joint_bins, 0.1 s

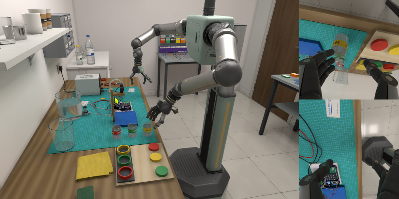R joints 77 63 -97 110 -74 -12 -43, 441 -334 138, 0 0 -100, -100 1 0, 80, tips 0 -50 145, 23 102 129, 0 48 146, -23 102 130. L joints 57 68 -108 131 -8 -61 20, 422 249 110, 58 0 -81, -9 99 -6, 71, tips 0 45 145, 23 -44 146, 0 -44 146, -23 -43 147. Torso joints 812. Base. Camera 613 1211 710, -15 -89 -42, -99 17 1

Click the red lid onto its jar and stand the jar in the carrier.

128 128 128 128 128 128 128 162 128 128 128 128 128 128 128 128 128 128 128 128 141 125 129 125 89 139 169 145 128 128 128 128 128 128 128 128 128 128 128 128 128 128 128 128
